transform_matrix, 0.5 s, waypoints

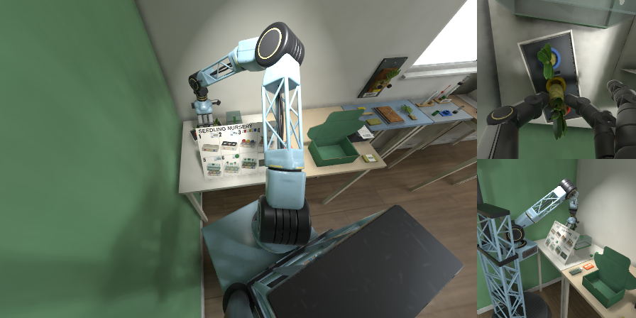R 799 -1 115, 1 5 -100, -97 26 1, 22, tips 0 -23 175, 30 95 176, 0 22 177, -30 95 176. Base. Camera 5 170 843, 51 -26 -82, -46 -89 0
matrix: -0.256 -0.967 0.006 0.799 -0.965 0.256 0.052 -0.001 -0.052 0.007 -0.999 0.115; gripper: 0.022; thumb: 0.000 -0.023 0.175; index: 0.030 0.095 0.176; middle: 0.000 0.022 0.177; ring: -0.030 0.095 0.176
base: 0.000 0.000 0.000

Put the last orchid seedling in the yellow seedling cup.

matrix: -0.259 -0.966 0.010 0.798 -0.965 0.259 0.050 -0.001 -0.051 0.003 -0.999 0.109; gripper: 0.007; thumb: 0.000 -0.012 0.171; middle: 0.000 0.003 0.170; ring: -0.030 0.094 0.176
